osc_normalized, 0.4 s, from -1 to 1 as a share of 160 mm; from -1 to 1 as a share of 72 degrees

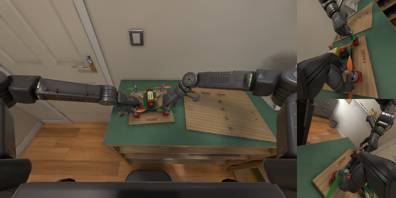R 454 -110 92, 0 0 -100, -27 96 0, 12, tips 15 22 90, 14 57 91, 5 36 62, -8 33 55, -18 33 49. L 443 78 91, 0 0 -100, -59 81 0, 12, tips 15 -22 90, 14 -56 91, 6 -36 62, -8 -33 56, -18 -32 50. Base. Head 0 50. Camera 131 0 565, 64 0 -77, 0 -100 0

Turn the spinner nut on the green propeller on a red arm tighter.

[0.000, -0.001, -0.002, 0.000, 0.001, -0.006, 0.89, 0.005, 0.025, 0.000, 0.009, -0.043, 0.001, 0.000, 0.000, 0.000, 0.000, 0.000, 0.000, 0.000, 0.000, 0.000, 0.000, 0.000, 0.000, 0.000, 0.000, 0.000, 0.70, 0.000, 0.000, 0.000, 0.000, 0.000, 0.000, 0.000, 0.000, 0.000, 0.000, 0.000, 0.000, 0.000, 0.000, 0.000, 0.000, 0.000, 0.000, 0.000, 0.000]
